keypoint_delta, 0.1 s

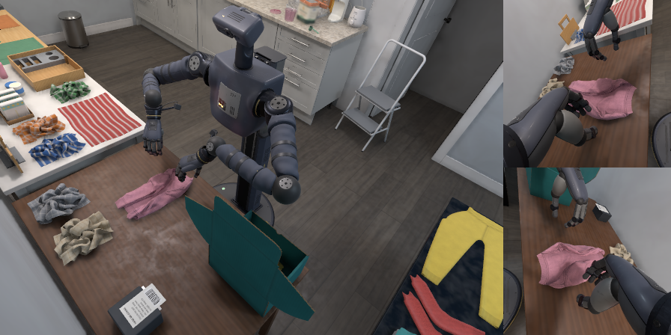R -306 929 988, 5 100 0, 4 0 -100, 32, tips 15 23 124, 21 70 125, 4 71 125, -13 70 121, -28 72 109. L -155 929 849, -1 100 5, 100 1 -1, 31, tips 15 -24 124, 21 -70 125, 4 -70 125, -13 -71 121, -28 -72 110. Base. Camera 1057, 8 71 70, 99 -11 0

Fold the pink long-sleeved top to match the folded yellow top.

R513520501494501512503500485t500493500i500507500m500507500r500507500l500507500 L499519512513501497484500503t500508500i500493500m500493500r500493500l500493500
